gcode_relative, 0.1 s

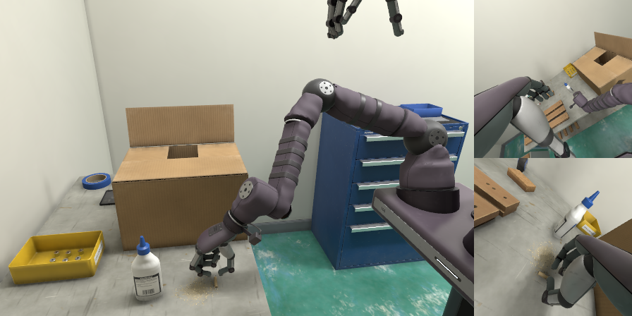R 722 -21 20, 0 0 -100, 100 -1 0, 5, tips 16 26 121, 16 58 123, 7 35 79, -9 32 70, -22 32 63. L 415 7 610, 0 0 -100, -100 0 0, 114, tips 15 24 137, 21 -109 141, 4 -109 141, -13 -110 136, -28 -111 118. Camera 752 611 612, -13 -92 -38, -99 14 0

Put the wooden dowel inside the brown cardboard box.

T1 G91 G1 X-0.2 Y0.1 Z-4.4 A-0.1 B0.2 C0.4 S6.5
